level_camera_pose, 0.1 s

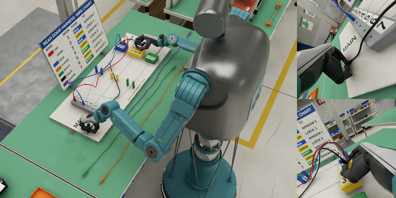R -83 1384 1541, -82 37 -43, -46 -1 89, 0, tips 18 36 106, 19 56 108, 7 45 63. L -297 1432 994, -13 97 -22, 95 5 -32, 0, tips 17 -36 106, 19 -55 108, 6 -45 63. Base. Camera 1443, -1 77 64, 100 1 0
R479846635418537457454499589000t500500500i500500500m500500500 L426858499487597478595505468000t500500500i500500500m500500500 B500500500

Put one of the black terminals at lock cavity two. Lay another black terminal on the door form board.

R480847635415530456454499589000t500507496i501493496 Lt501494497i501507496
